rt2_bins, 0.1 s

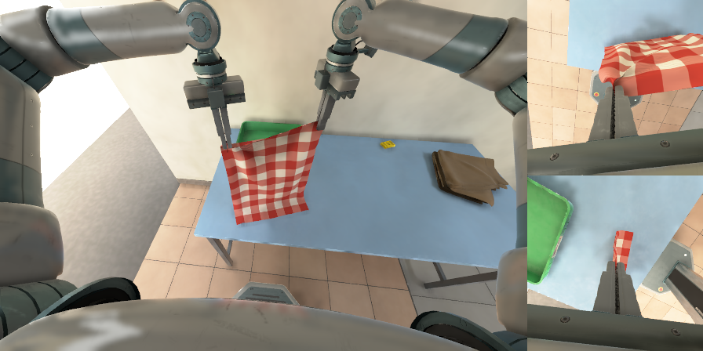R 612 -130 436, -1 0 -100, -95 -33 1, 2. L 503 146 435, -14 -5 -99, 33 -95 0, 2. Base. Head 5 52. Camera 132 7 779, 61 5 -79, 9 -100 0

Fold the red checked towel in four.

0 134 130 122 128 128 128 248 134 130 122 128 128 128 255 128 128 128 128 128
